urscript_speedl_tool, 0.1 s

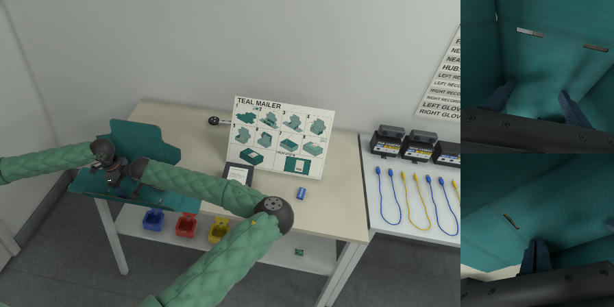R -232 1073 911, 17 91 37, -91 1 40, 2. L -358 1074 907, 34 94 -7, 20 0 98, 80. Base. Camera 1891, 3 69 72, 100 -5 0

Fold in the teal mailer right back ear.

speedl(in_tool([0.000, 0.000, 0.000, 0.00, 0.00, 0.00]), a=5) # right
rq_move(255) # right
speedl(in_tool([0.000, 0.000, 0.000, 0.00, 0.00, 0.00]), a=5) # left
rq_move(70) # left
set_base([0.000, 0.000, 0.00])
